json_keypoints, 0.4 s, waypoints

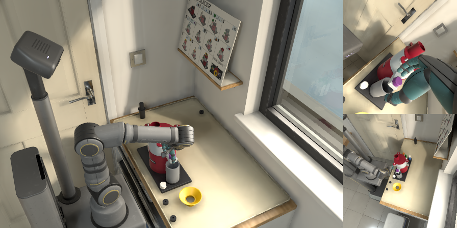R 333 19 233, 3 1 -100, 2 100 1, 54, tips 12 6 104, 18 73 105, 3 72 105. Base. Camera -70 -818 1177, 35 70 -62, 90 -45 0
{"arm": {"points": [329.9, 17.7, 352.8, 332.3, -18.6, 232.6, 333.6, 55.6, 233.1], "thumb": [12.4, 5.9, 104.4], "index": [17.5, 72.8, 105.4], "middle": [3.3, 72.5, 105.4]}, "base": [0.0, 0.0, 0.000]}

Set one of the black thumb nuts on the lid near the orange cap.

{"arm": {"points": [291.2, -92.4, 229.0, 285.7, -129.3, 109.0, 297.2, -55.8, 108.9], "thumb": [12.4, 6.0, 104.4], "index": [17.5, 73.3, 105.3], "middle": [3.3, 72.7, 105.4]}, "base": [0.0, -0.2, 0.000]}
